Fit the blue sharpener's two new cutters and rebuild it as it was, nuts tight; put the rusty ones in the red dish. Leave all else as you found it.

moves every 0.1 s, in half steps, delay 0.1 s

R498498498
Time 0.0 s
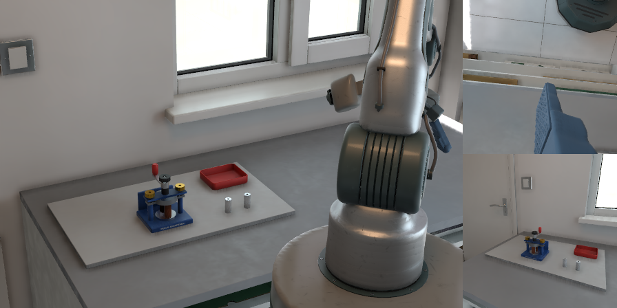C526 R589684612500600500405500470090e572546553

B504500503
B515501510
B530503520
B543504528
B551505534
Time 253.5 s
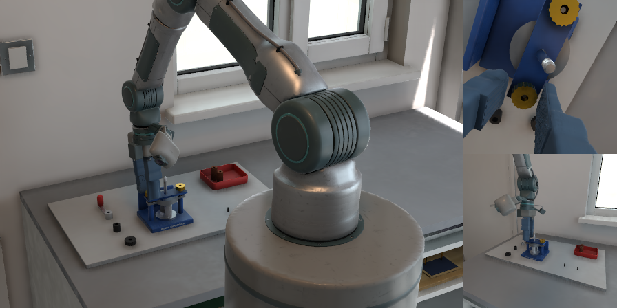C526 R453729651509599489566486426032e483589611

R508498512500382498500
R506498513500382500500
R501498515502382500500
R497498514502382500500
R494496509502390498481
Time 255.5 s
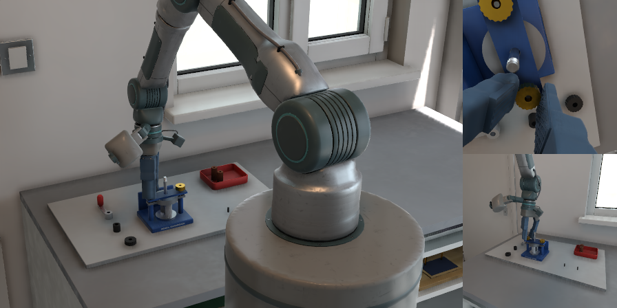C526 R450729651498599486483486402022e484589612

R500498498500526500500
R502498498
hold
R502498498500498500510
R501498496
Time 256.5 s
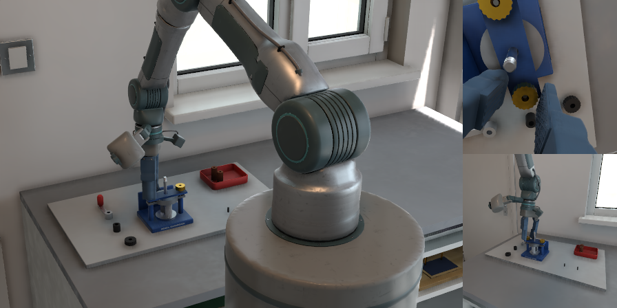C526 R450729651501599486507486401032e484588612

R515498505500380498500
R515496509500382498500
R512496511500382498500
R510496512500382498500
R506496513502382498500
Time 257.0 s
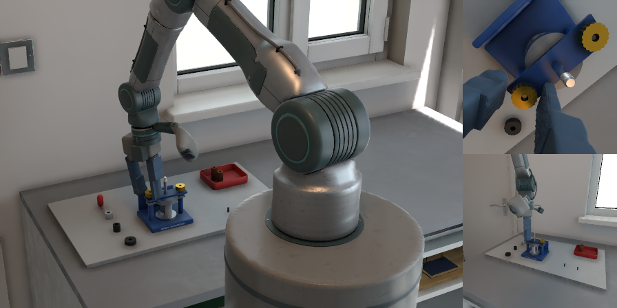C526 R454729653513599494591486462032e482588610

R501498515502382500500
R497498514500382500500
R494498511500390498481
R495496505502432498500
R498496500502482500500
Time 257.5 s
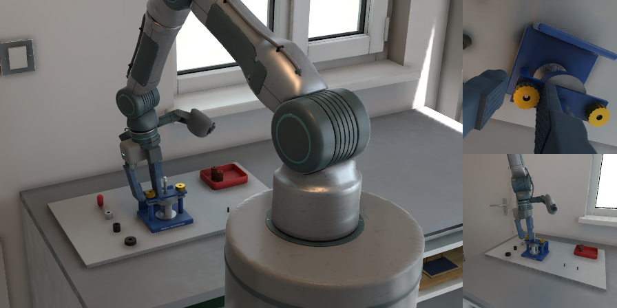C526 R453729656512599508580486559030e480586608

R503496493502546500500
R506496489500594502500
R505496487500616502500
R503496486500618500500
R501496486500618500500
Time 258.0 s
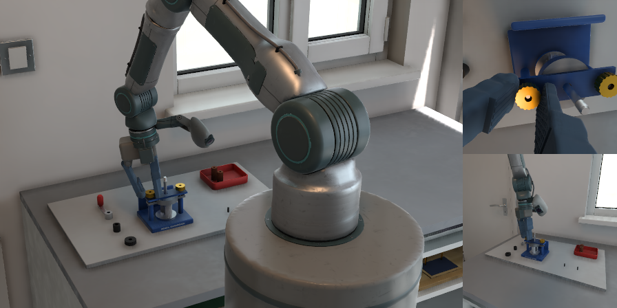C526 R453729654514599500599486501022e480587608

R498496487500620500500
R496496489500620502500
R494498491500618502500
R491498492500618502500
R491498494500618500500
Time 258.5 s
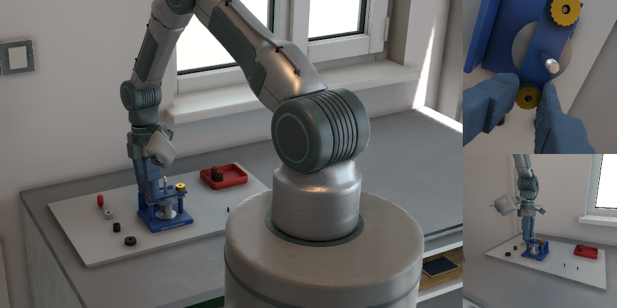C526 R451729652507599487546486412022e482589611

R491498496500618500500
R490498498502610502510
R494496499502570502500
R501496496500518500500
R507498493500454500500
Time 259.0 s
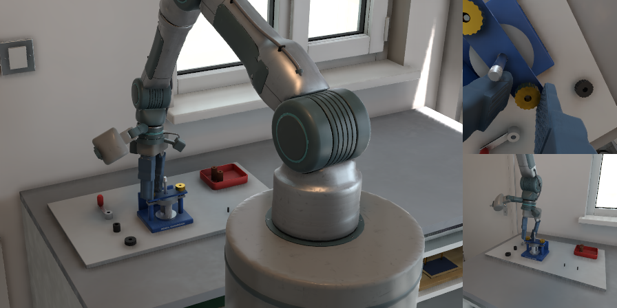C526 R449729651495599487464486408032e485588612

R512500492500406500500
R515498497500384500500
R516496501500382500500
R515496505500382500500
R515498509500382498500
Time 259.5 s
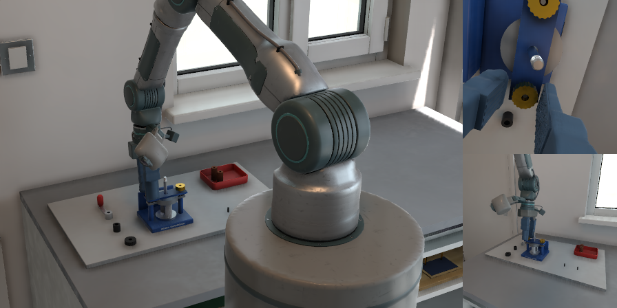C526 R452729651506599487549486414032e483589611

R512498512502382498500
R510498512502382498500
R506496513500382498500
R502496513500382498500
R497498514502382500500
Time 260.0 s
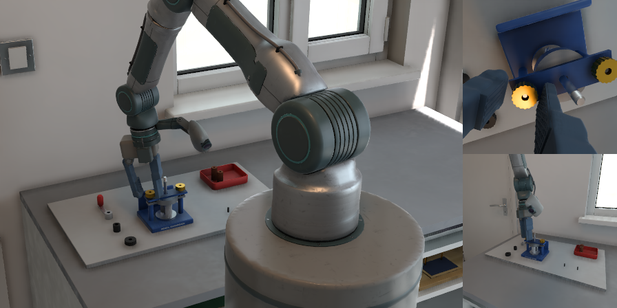C526 R454729655514599500599486504032e481588609

R494498511502390500481
R495496505502430500500
R498496500502482500500
R503498493500546500500
R506498489500594500500
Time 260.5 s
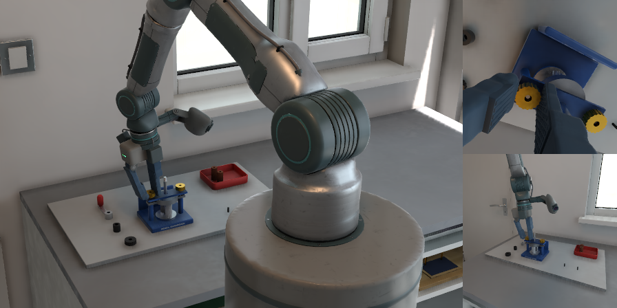C526 R453729656511599509580486558022e480586608

R505498487500616500500
R503498486500620500500
R501498486500620502500
R498498487500620502500
R494498489500618502500
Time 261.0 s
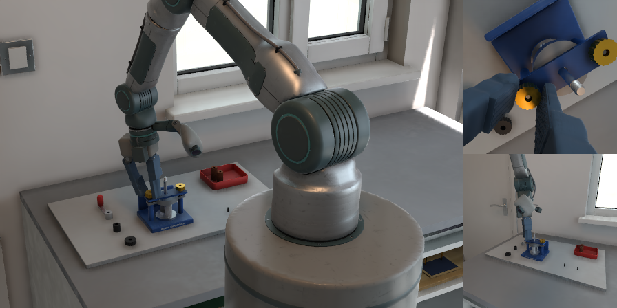C526 R453729653513599494590486458022e480589609

R494498491500618502500
R491498492500618502500
R491498494500618500500
R491498496500618500500
R490498498502610502510
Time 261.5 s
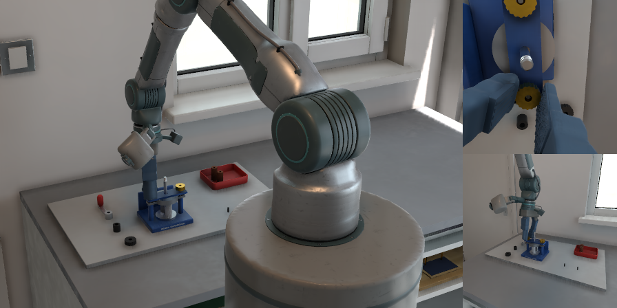C526 R450729651502599486505485401022e483589612

R494498499502570502500
R499498496500518500500
R507498493500456500500
R514498492500408500500
R517498497500384500500
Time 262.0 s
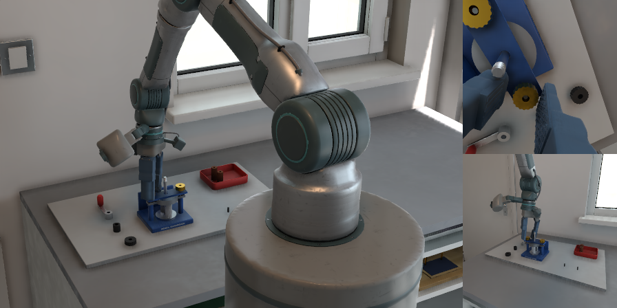C526 R450729651498599486486486402032e485588612

R516496501500380500500
R515496507500380500500
R513496509500382498500
R512498511502382498500
R510498512502382498500
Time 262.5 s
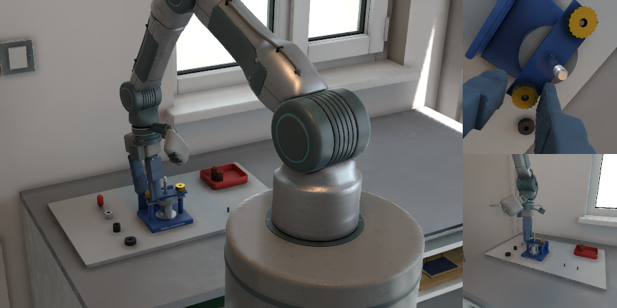C526 R453729652511599492581486443032e482589611

R506496513500382498500
R502498513500382498500
R497498514502382500500
R494498511502390500500
R497496506502432500500
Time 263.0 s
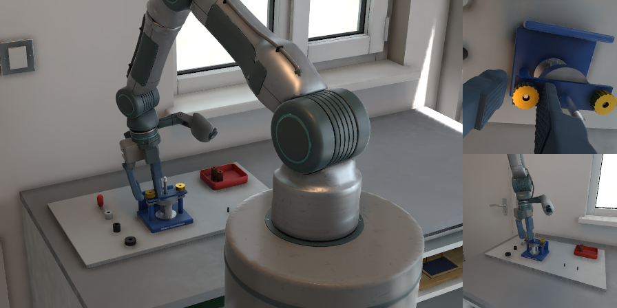C526 R453729656512599506588486545032e480587608

R500496502500476500500
hold
hold
R500498498502500500481
R501498496502508500500
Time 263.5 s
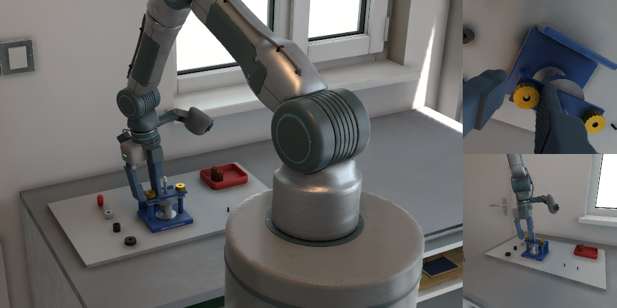C526 R453729657511599509577486562032e480586608

R503496493500548500500
R506496489500588500500
R505496487500610500500
R503496486500614500500
R501496486500614502500
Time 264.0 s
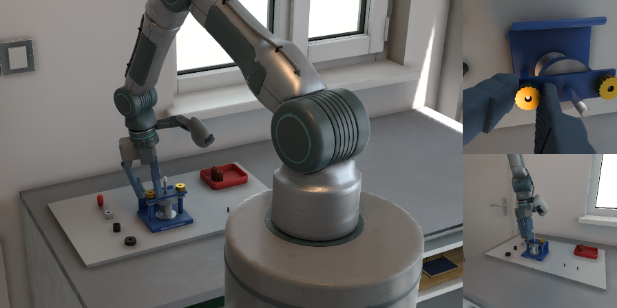C526 R453729655515599501599485503022e480588608

R498496487500614502500
R496496489500614502500
R494498491500614502500
R491498492500614502500
R491500494500608502500
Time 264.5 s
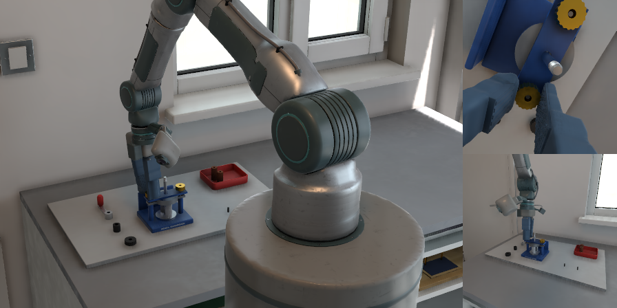C526 R452729652508599489553486416022e482589611

R494500497500570500500
hold
R500500498500504502500
hold
R502500498500500500500
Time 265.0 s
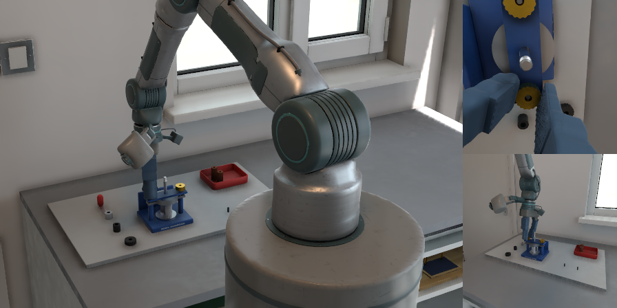C526 R451729651502599486514486402022e484589612

hold
hold
R498500498500528500500
R494500497500556500500
R494500499500570500500
R496500499500568500500
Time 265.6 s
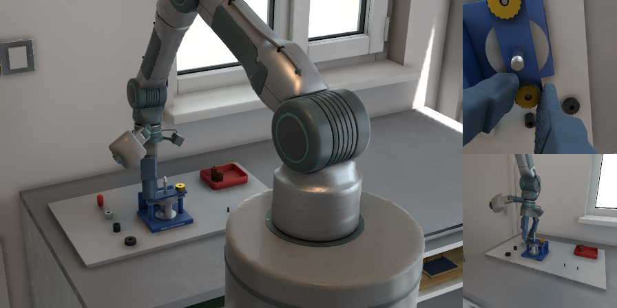C526 R450729651500599486495486401022e484589612

R498500500502544502500
hold
R502500498500502500500
hold
hold
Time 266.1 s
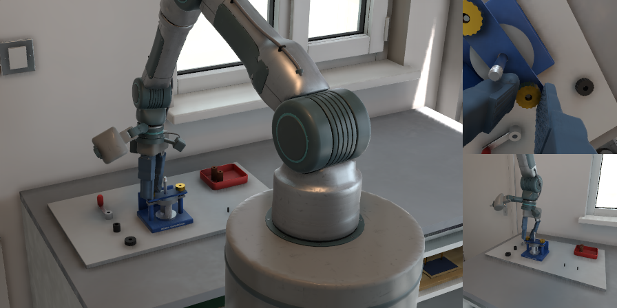C526 R449729652495599487464486408022e485588612

R503500496500500500510
hold
hold
hold
R502494498
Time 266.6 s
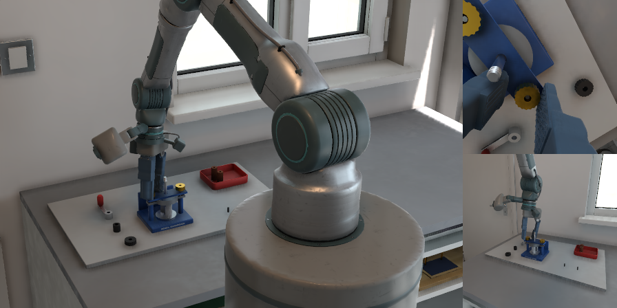C526 R449729651495599486463485408032e485588612

R501476496
R501452496
R501426496
R502414498
R504436499
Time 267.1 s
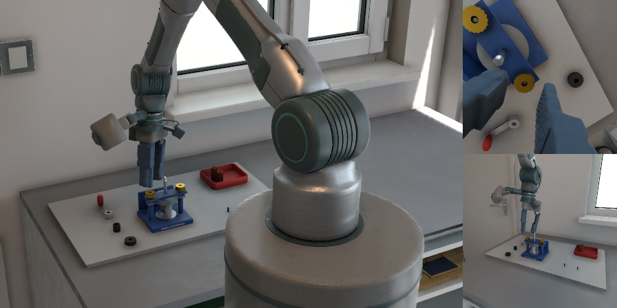C526 R449718651495599487463486408032e487582610

R511470504
R530492514
R550496526
R563496531
R567498531
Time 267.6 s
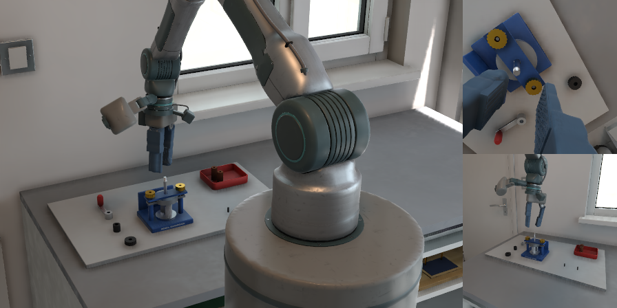C526 R456712655495599486463485408032e492576609

R554498525
R537502517
R519518508
R508538502
R500550498
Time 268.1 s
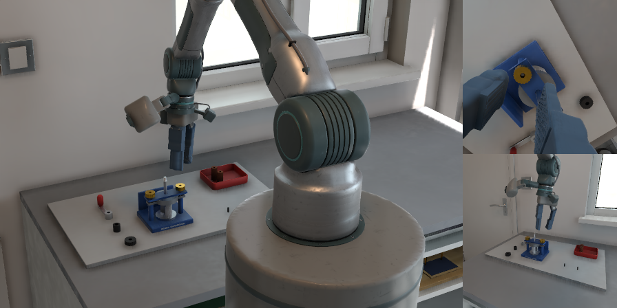C526 R466715660495599486464485408032e498577613

R498548500
R500528498
R502508498502500500500
hold
hold
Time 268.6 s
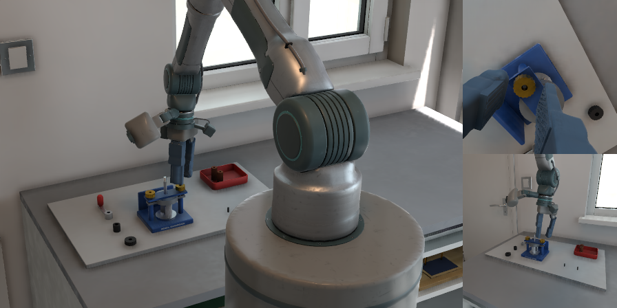C526 R466723661495599487463486408032e497583616

R498518498
R498536498
R502532498
R504512503
hold
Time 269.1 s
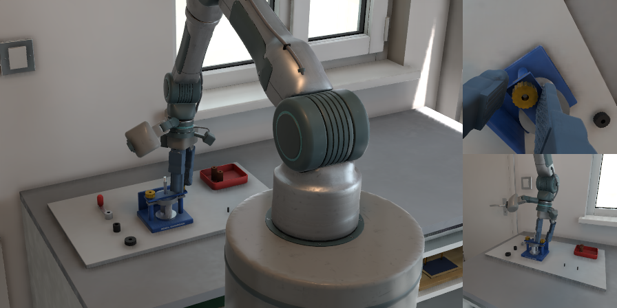C526 R466729661495599486463486408032e496587618

R502498498
R500498498500500500481
hold
R500498498
hold
hold
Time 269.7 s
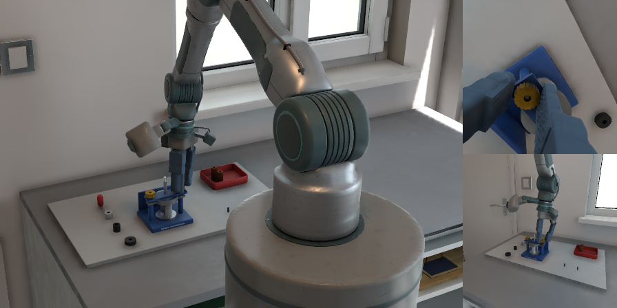C526 R466729661495599486463486408023e496588618

hold
hold
hold
R496498499500542500500
R493498503500584500500
R493498505502602500500
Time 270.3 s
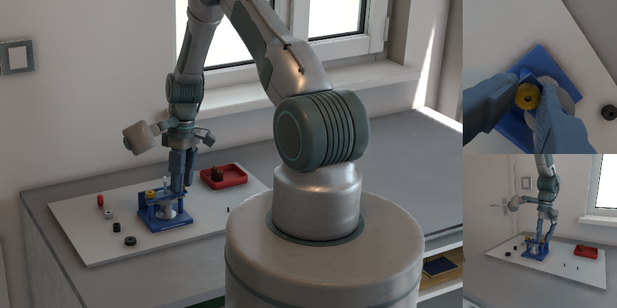C526 R466729661492599487446485417022e496587619

R495498507502602500500
R497498507500604500500
R498498508500604500500
R500498508500602500500
R502498509502602500500
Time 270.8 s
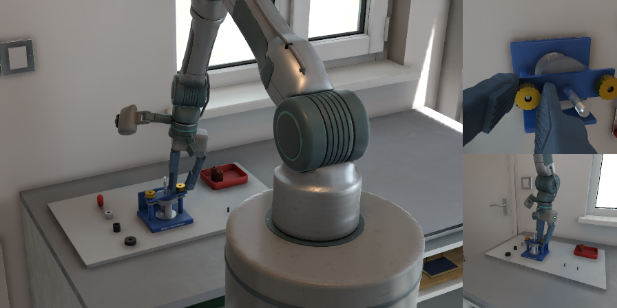C526 R464729664486599498401486495022e497585618

R504498511502604500500
R506498509502604500500
R507498507500600500500
R509500504500594500500
R506500503502564500500
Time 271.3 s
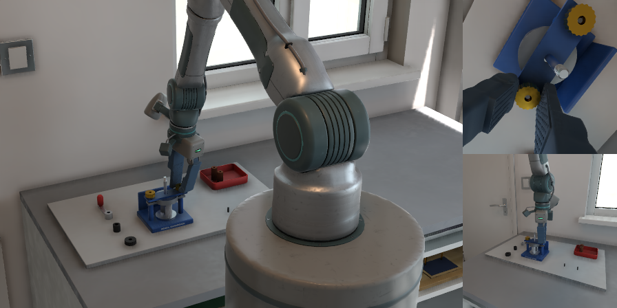C526 R466729666490599510436486576022e496583616

R502500498502528500500
hold
hold
R504500499500530500500
R506500499498560500500
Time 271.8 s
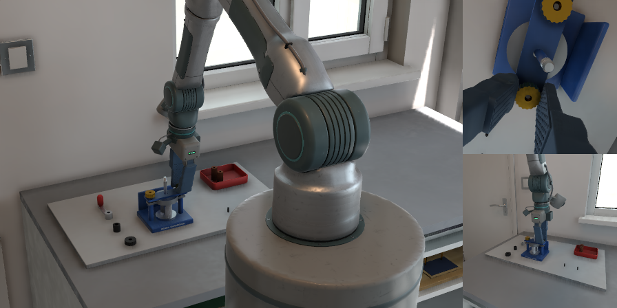C526 R466729667493599513454485588022e495582615

R508500500498572500500
R508500500500566498500
R506500499500542498500
R504500499500518500500
R502500498
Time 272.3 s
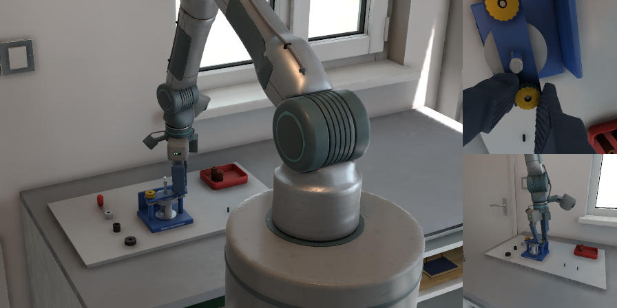C526 R468729667500599514502486599022e493583614

hold
R502500498500500498510
hold
hold
hold
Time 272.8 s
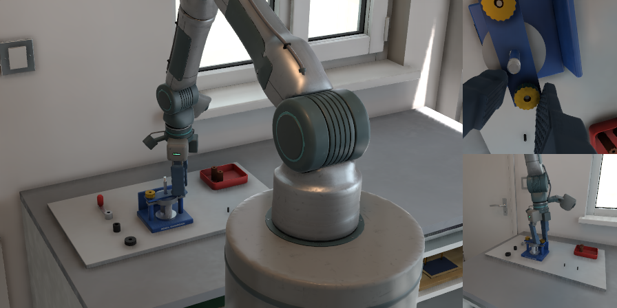C526 R468729667500599514503486599032e493583614

R501494496
R500476498
R502452500
R502430500
R498426498
R485450493498496500500
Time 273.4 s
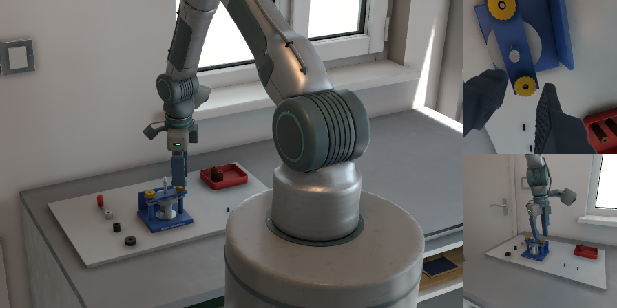C526 R468721668500599514503486599032e495577611

R469480484496494499494
R444496473496488501500
R425498465496484501500
R419500458494482499500
R419508458494484499500
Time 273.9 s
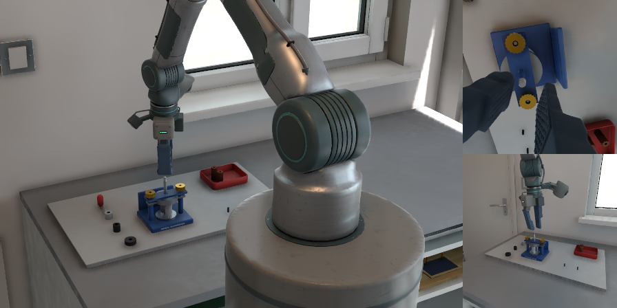C526 R457714663499599512494488599026e490574606

R418534460494484501500
R420566460494482501500
R426592461492482500500
R433600467494486501500
R457586479498492502500
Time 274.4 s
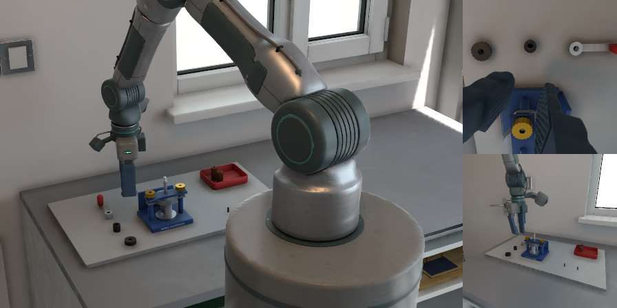C526 R435727652499600505479495598026e476587605

R482560490500496502500
R498528498
hold
hold
hold
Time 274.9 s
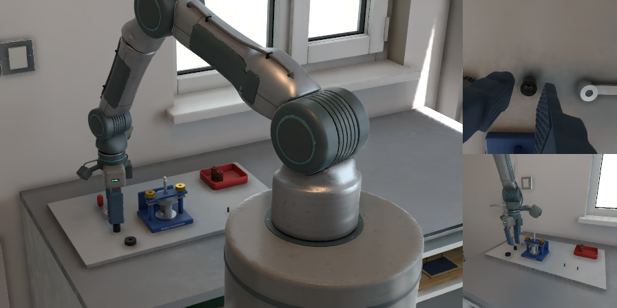C526 R429741649499600503475496597026e470599606

hold
hold
R502498500
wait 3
R502522500
R502544498
R505540497
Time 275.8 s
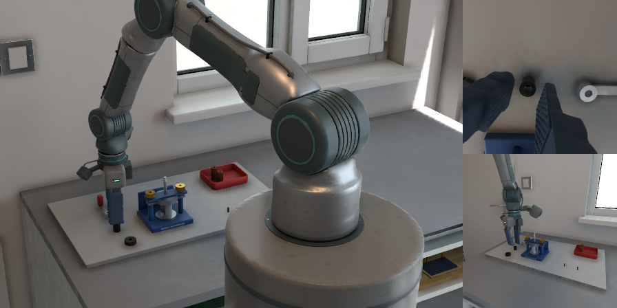C526 R429743650499600504475496597026e469601606

R503514496
R503498496
hold
hold
hold
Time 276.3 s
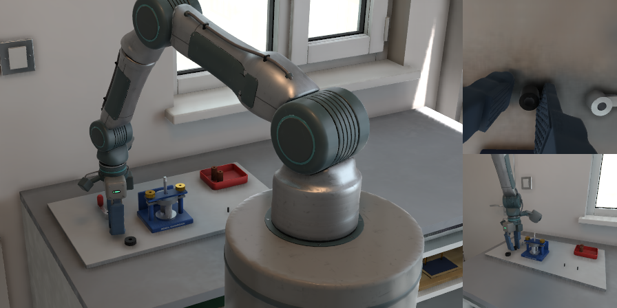C526 R429749649499600504475496597026e469605607

R504498499
R505498497500500500482
hold
hold
R502496498
hold
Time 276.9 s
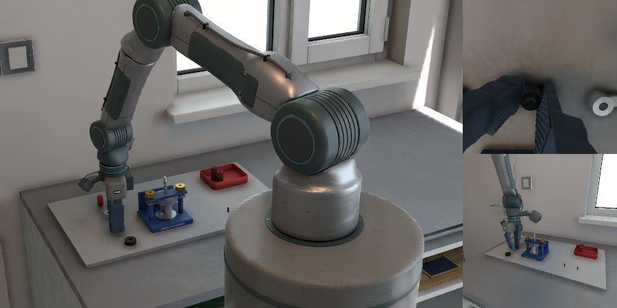C526 R429749649499600503475496597016e469605607

hold
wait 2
R502476498
R504452499
R515418505500496500500
R531398510500492500500
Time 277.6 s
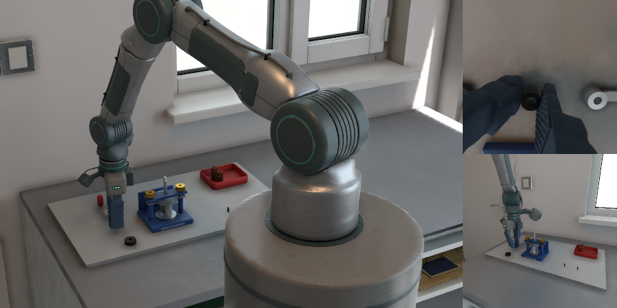C526 R429744649499600504475496597016e469601606

R549386520500490500500
R564394527500486500500
R572418530498484498500
R572448530498484498500
R572476530500484498500
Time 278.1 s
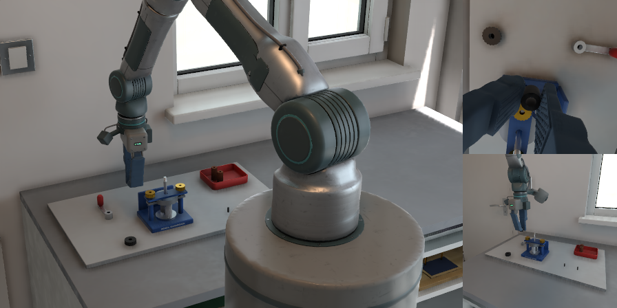C526 R442719654498600504464496593016e482579604

R568492528500484500500
R555498521500488500500
R540498514500492500500
R519496508
hold
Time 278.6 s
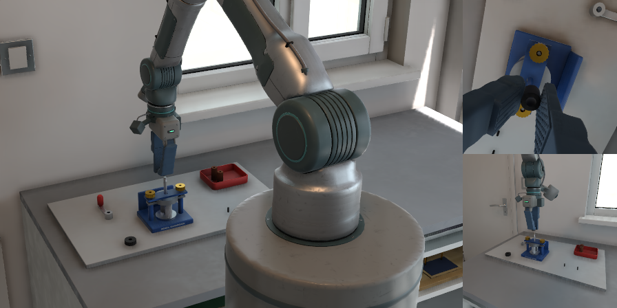C526 R457716661498600503453496588016e491576608

R500498498
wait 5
R500496498
hold
hold
hold
R500504498
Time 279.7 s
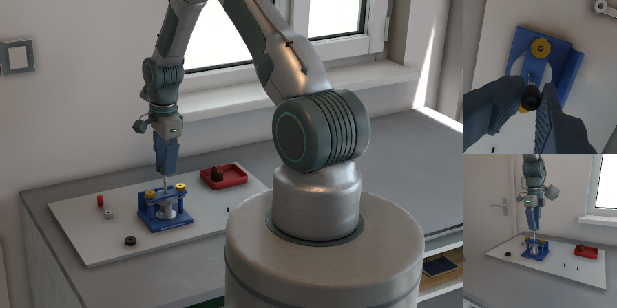C526 R458716661498600503453496588016e492576608

R502510498
R502514498
R502514498
hold
R500500498
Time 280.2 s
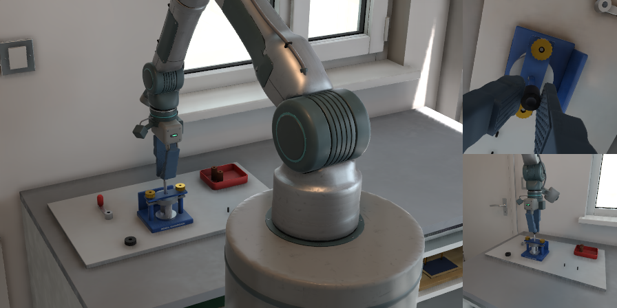C526 R458719661498600503453496588016e491578609

hold
hold
R502508498
R502518498
R500514498
R500504498
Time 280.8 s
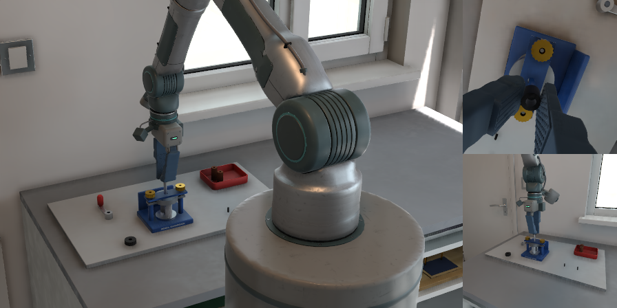C526 R458721661498600503453496588016e490579610

hold
hold
R502522498
R502544498
R500540498
